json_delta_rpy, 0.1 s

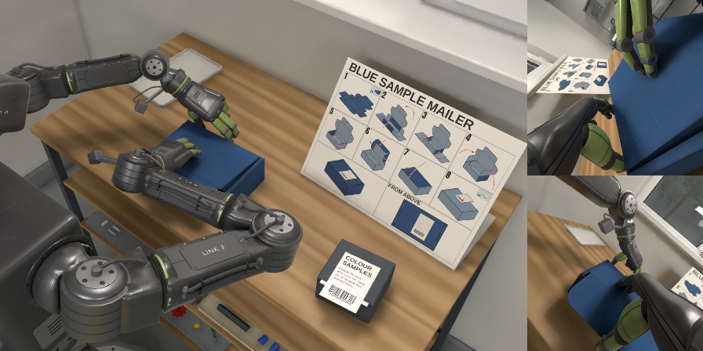R 433 -1 85, 26 7 -96, 93 26 27, 96, tips 15 -12 123, 21 106 124, 4 106 125, -13 107 122, -28 105 102. L 614 27 61, 30 -13 -94, -3 99 -15, 80, tips 15 1 125, 24 -94 125, 6 -94 125, -10 -41 66, -22 -39 59. Base. Camera -131 -680 999, 54 41 -73, 60 -80 0

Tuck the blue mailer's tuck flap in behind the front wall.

{"right": {"position": {"x": 3.1, "y": -0.2, "z": 0.1}, "rotation": {"roll": 0.2, "pitch": -0.3, "yaw": 0.0}}}
